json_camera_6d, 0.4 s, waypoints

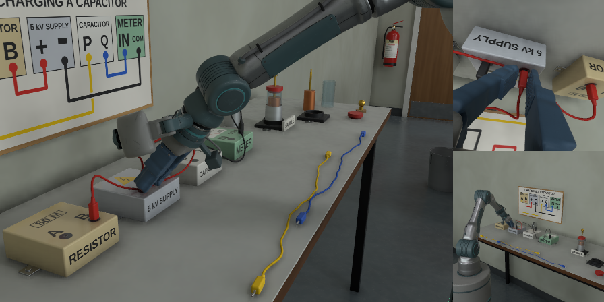R -153 59 844, -60 67 45, -43 21 -88, 18. Base. Camera 1237, 1 -95 -31
{"arm": {"position": [-0.153, 0.059, 0.844], "rotation": [0.677, 0.717, -0.165, -0.432, 0.206, -0.878], "gripper": 0.018}, "base": [0.000, 0.000, 0.000]}

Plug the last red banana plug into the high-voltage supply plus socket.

{"arm": {"position": [-0.157, 0.056, 0.845], "rotation": [0.681, 0.714, -0.165, -0.434, 0.211, -0.876], "gripper": 0.018}, "base": [0.000, 0.000, 0.000]}
